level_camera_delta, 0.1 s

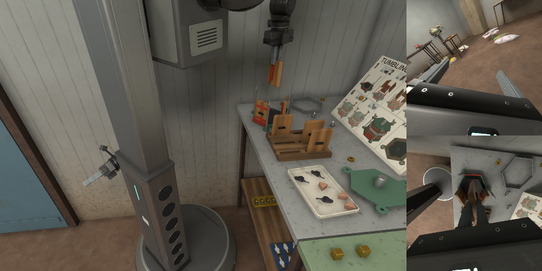R 288 307 968, 0 100 0, 92 0 40, 11. L -510 675 662, -69 14 -71, -48 63 60, 110. Base. Camera 1422, -3 57 82, 100 5 0

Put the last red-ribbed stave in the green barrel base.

R497500509500452500489 L500500500 B500500500
